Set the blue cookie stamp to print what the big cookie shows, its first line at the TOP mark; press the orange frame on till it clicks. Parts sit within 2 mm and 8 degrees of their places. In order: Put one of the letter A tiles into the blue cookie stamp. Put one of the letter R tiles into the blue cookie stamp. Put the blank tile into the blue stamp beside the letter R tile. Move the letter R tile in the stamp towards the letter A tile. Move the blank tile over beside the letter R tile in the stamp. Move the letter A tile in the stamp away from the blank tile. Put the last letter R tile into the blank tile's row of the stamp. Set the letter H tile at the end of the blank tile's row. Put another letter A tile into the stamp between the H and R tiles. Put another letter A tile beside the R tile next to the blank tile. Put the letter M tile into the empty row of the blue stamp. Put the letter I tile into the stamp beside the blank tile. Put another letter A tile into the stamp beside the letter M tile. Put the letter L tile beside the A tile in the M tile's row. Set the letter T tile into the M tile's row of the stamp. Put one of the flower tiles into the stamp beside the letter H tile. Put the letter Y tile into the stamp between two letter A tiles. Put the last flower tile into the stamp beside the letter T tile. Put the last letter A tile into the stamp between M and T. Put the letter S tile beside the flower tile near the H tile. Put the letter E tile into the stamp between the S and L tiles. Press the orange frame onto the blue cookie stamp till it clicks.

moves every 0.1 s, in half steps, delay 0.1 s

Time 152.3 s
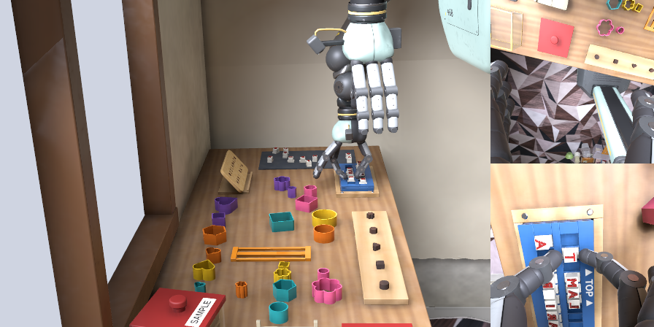C519 R559670698500598481400501506017t500480644i523591638m500515646r477591638e589556766 L543580531500600500492500600126t500576645i523426647m500426647r477426647e610479506

Ri500509494m500503501r500509494
Ri500507495r500507495
R503496499i500504497
R503484499i500502498r500502498
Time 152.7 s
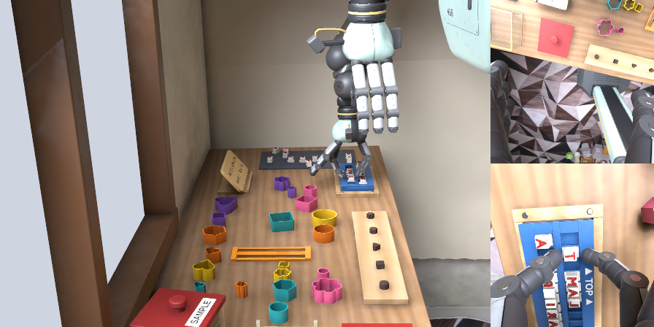C519 R559670698500598481400501506020t500480645i523601631m500518647r477601631e589556766 L543580531500600500492500600126t500576645i523426647m500426647r477426647e610479506

R501474503i500501499r500502498
R503478521502498501500i500502498r500503497
R507488544504496500500i500503497
R510494573506494501500
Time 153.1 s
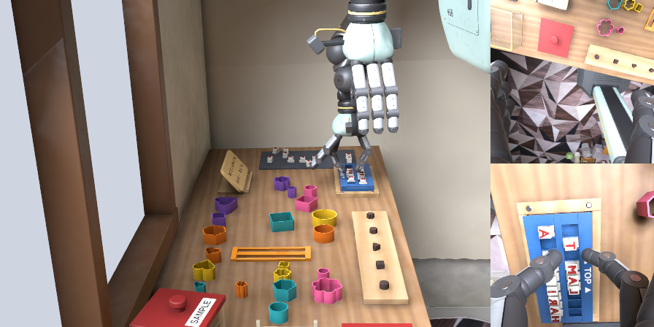C519 R559666700500598482400501506020t500480645i523600631m500518647r477600631e591553767 L543580531500600500492500600126t500576645i523426647m500426647r477426647e610479506

R511498593507494504500
R511500602509494505500
R513500603510492503500
R514498601510492503500i500504497
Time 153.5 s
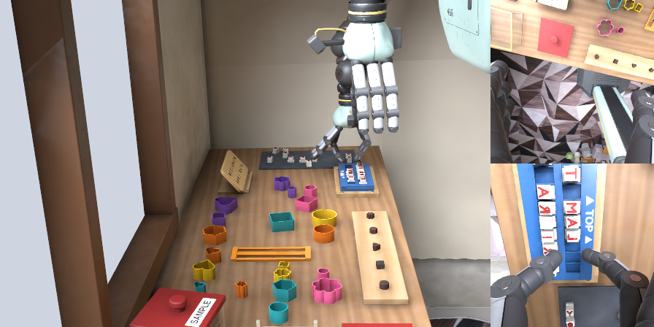C519 R561666722498599488400498501020t500480645i523600631m500518647r477600631e601546771 L543579531500600500492500600126t500576645i523426647m500426647r477426647e610479506

R513498603512492504500
R511498602511492505500i500502498
R512498600509492505500
R512504587507494504500e526486502 Le498500499
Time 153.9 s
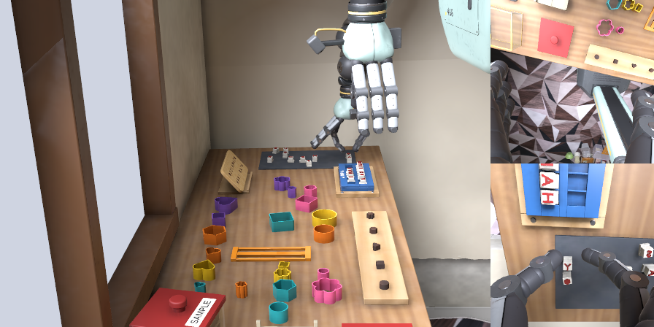C519 R563666745496600495400496494020t500480645i523603629m500518647r477600631e610539773 L543580531500600500492500600126t500576645i523426647m500426647r477426647e610479506

R509512570508496502500e515498501
R506520546
R506526528502498501500
R502516510
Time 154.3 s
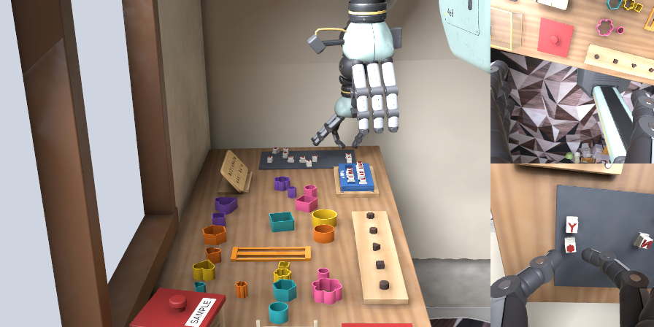C519 R565669759495600499401495491020t500480645i523603629m500518647r477600631e614537773 L543580531500600500492500600126t500576645i523426647m500426647r477426647e610480506

R502504501502500501500
hold
hold
hold
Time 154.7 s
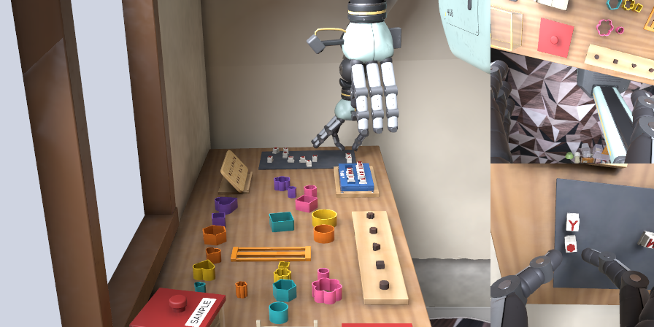C519 R565671759494600500401494491020t500480645i523603629m500518647r477600631e613538773 L543580531500600500492500600126t500576645i523426647m500426647r477426647e610479506

hold
hold
R501498498
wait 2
R501512498
R502524496500498500500
R502522496
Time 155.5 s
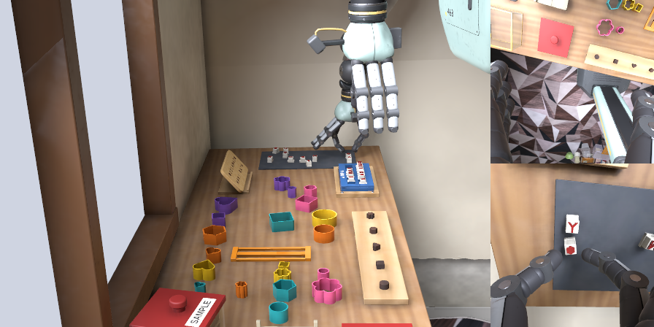C519 R565673759494600500401494490020t500480645i523603629m500518647r477600631e612539773 L543580531500600500492500600126t500576645i523426647m500426647r477426647e610479506

R501514498t500502500m500498500r500502498
R502508501t500506500m500495500
Rm500495500
Rt500504499i500498502m500495498r500502498
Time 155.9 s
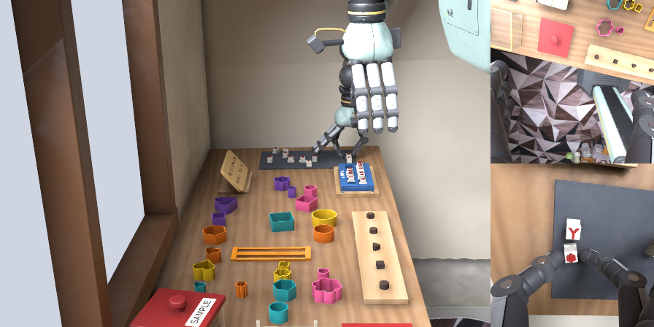C519 R565676759494600500401494490015t500483645i523603629m500515647r477599632e610541772 L543580531500600500492500600126t500576645i523426647m500426647r477426647e610479506

Rt500502500i500499500m500499500r500503497
Rt500503499i500499501m500496499
Rt500505498i500496504m500493498r500500499
Ri500494505r500498501
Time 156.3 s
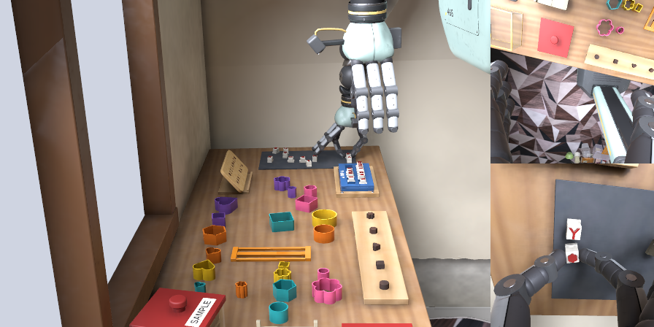C519 R565676759494600500401494490011t500485645i523602630m500514647r477599633e610541772 L543580531500600500492500600126t500576645i523426647m500426647r477426647e610480506

Rr500498502
Ri500494504r500499501
Ri500494504
R501494498i500493504
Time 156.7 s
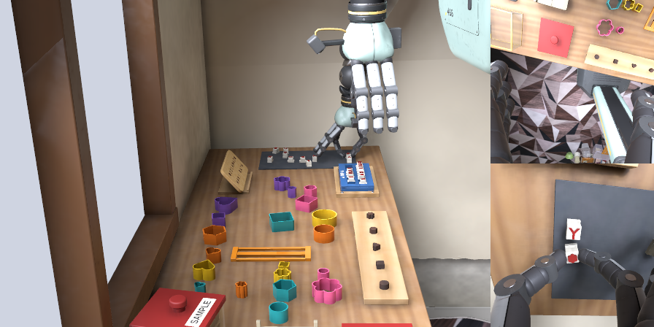C519 R565676759494600500401494490010t500485645i523594636m500513647r477594636e610541772 L543580531500600500492500600126t500576645i523426647m500426647r477426647e610480506

R501488498i500494504r500499500
R503476499
R502464496500498500500
R499454484498482499500r500496503
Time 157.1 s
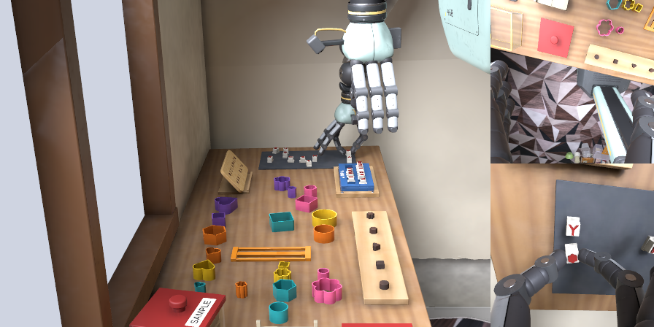C519 R565672759494600500401494490010t500485645i523588640m500513647r477593637e611540773 L543580531500600500492500600126t500576645i523426647m500426647r477426647e610480506

R499452470496464496500r500494504
R495464453496442491500
R490480439496424489500i500499500r500498501
R490492432497414487500r500498501
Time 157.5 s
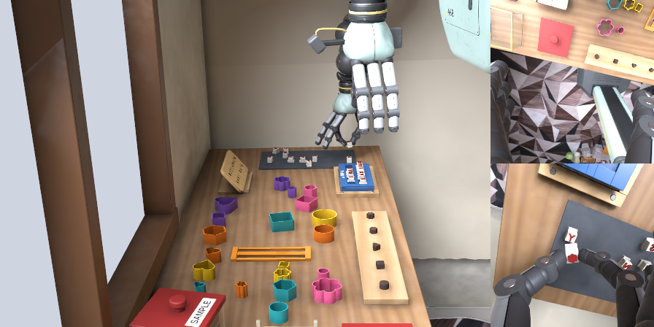C519 R564665753498600496407497464010t500485645i523587640m500513647r477588640e614537773 L544579531500600500492500600126t500576645i523426647m500426647r477426647e610479506

R490498435500416487500
R491500433502416487500
R491498433502418487500
R494500441504428488500
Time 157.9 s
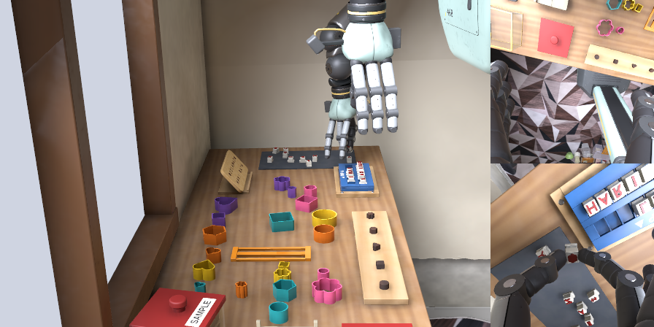C519 R562664736511599499454504411010t500485645i523586640m500513647r477586641e603544771 L543580531500600500492500600126t500576645i523426647m500426647r477426647e610479506

R495504453504442493500e441532479
R497508467504460496500
R498510481504478497500
R502508492501490498500
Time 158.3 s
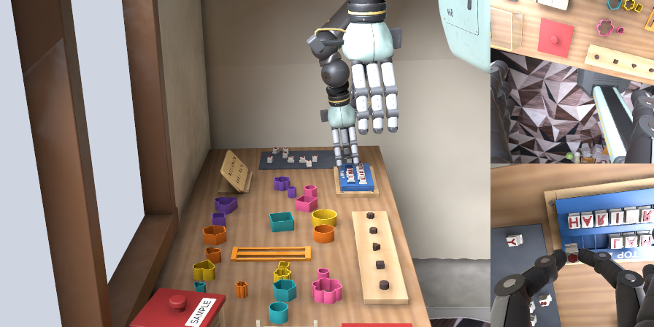C519 R560665727515599507491508401010t500485645i523586640m500513647r477586641e591551768 L543580531500600500492500600126t500576645i523426647m500426647r477426647e610479506

hold
hold
hold
R503508499495502502500
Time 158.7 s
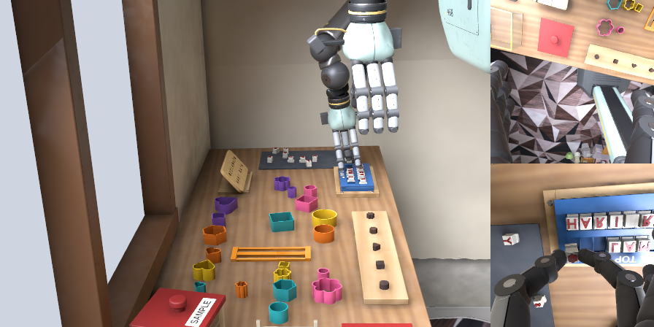C519 R561666727515599507494508401010t500485645i523586640m500513647r477586641e589553767 L543580531500600500492500600126t500576645i523426647m500426647r477426647e610479506

R504518500492502503500
R504518500
R503512499
hold
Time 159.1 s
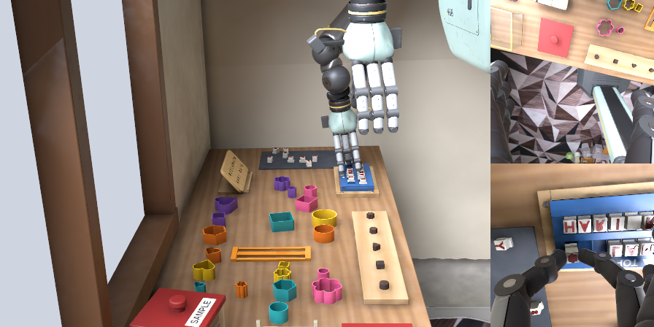C519 R561669727514599504493505400010t500485645i523586640m500513647r477586641e591553767 L543580531500600500492500600126t500576645i523426647m500426647r477426647e610479506

R500500500
R499500497
R497500496499500502500
R501502498497500505500
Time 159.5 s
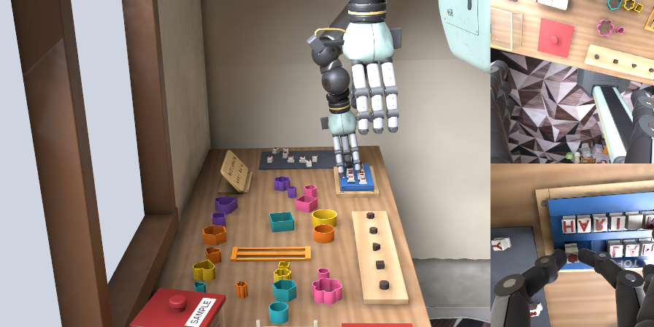C519 R560670727514599504493505400010t500485645i523586640m500513647r477586641e590553767 L543580531500600500492500600126t500576645i523426647m500426647r477426647e610479506

R504504502493502510500
R507504504487502516500
R509502505486502520500t500503499m500495498
R507500504491500513500t500501500m500498500
